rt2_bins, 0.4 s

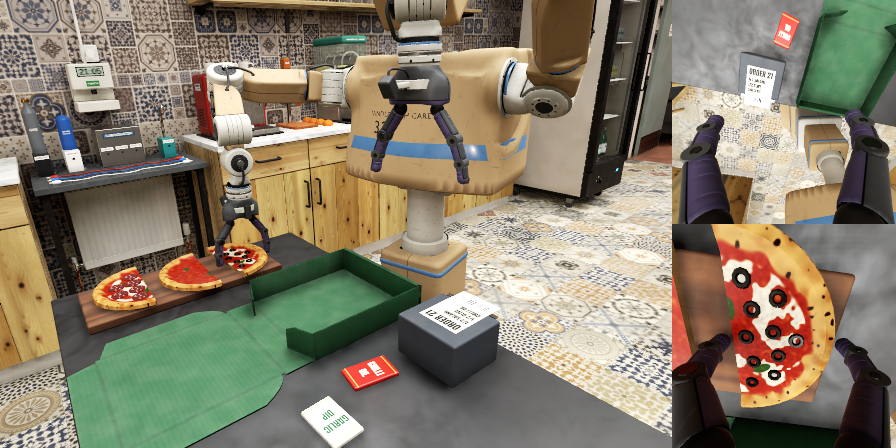R 383 -302 30, 5 -1 -100, -98 17 -5, 114, tips 0 -66 146, 0 65 147. L 414 199 312, 0 0 -100, 0 -100 0, 126, tips 0 75 146, 0 -74 147. Base. Camera 983 516 465, -71 -61 -35, -63 77 -4

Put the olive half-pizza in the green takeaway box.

0 126 129 128 128 128 128 80 128 123 128 128 127 129 128 128 128 128 128 128 0 128 128 128 128 128 128 128 128 128
